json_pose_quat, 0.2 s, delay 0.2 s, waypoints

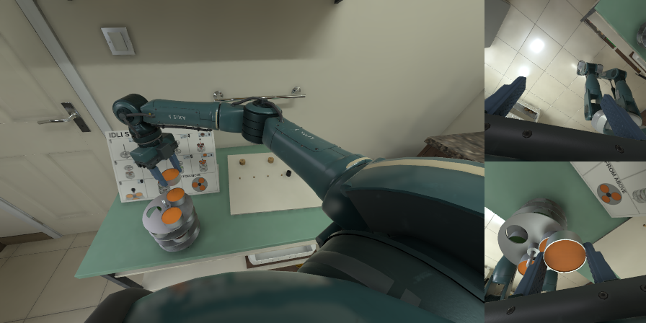R 513 -61 231, -15 -9 -98, 53 -85 -1, 54. L 277 401 502, 0 0 -100, 0 -100 0, 110. Base. Head -34 41. Camera 99 -47 596, 62 -42 -66, -56 -83 0
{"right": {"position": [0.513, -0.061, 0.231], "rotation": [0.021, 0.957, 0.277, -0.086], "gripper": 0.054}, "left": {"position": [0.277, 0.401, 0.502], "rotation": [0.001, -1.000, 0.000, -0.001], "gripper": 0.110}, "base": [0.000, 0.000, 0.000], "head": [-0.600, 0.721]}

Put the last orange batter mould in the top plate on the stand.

{"right": {"position": [0.481, 0.016, 0.213], "rotation": [0.027, 0.945, 0.316, -0.081], "gripper": 0.044}, "left": {"rotation": [0.000, -1.000, 0.000, -0.001]}, "head": [-0.583, 0.718]}
